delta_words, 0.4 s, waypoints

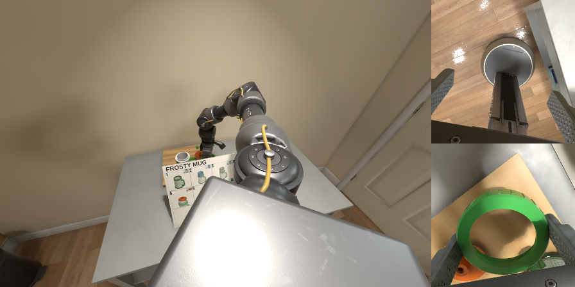R -41 669 641, 0 100 0, -14 0 -99, 92. L -341 227 -89, 0 100 0, 39 0 92, 110. Base. Head -67 40. Camera 762, 0 65 76, 100 0 0

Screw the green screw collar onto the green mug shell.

R left 49 up 106 near 14 ccw 44 close 16 L near 1 tipaway 0 B500500500 E501500
